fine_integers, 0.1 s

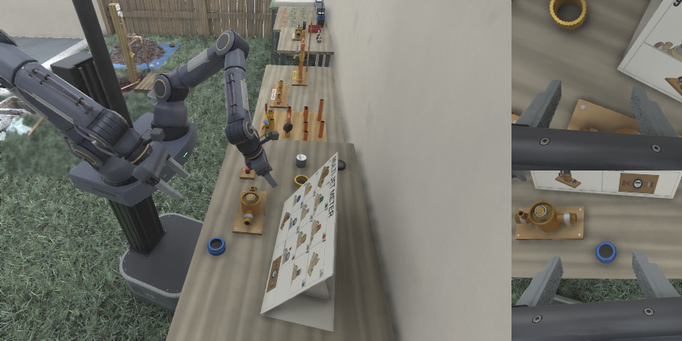R 395 -256 1116, 58 21 -79, 33 -94 0, 74. L 559 28 960, 41 23 -88, 51 -86 1, 74. Base. Camera 811 -722 1673, -29 70 -66, 93 37 -1
39526,-25622,111614,-28266,-4874,-9806,7445,55881,2824,96032,-28302,-7878,-7066,7427,0,0,0

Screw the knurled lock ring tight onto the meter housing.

39540,-25579,111588,-28269,-4882,-9805,7445,57204,5004,95301,-25737,-13854,-4992,7426,-3,-13,-2
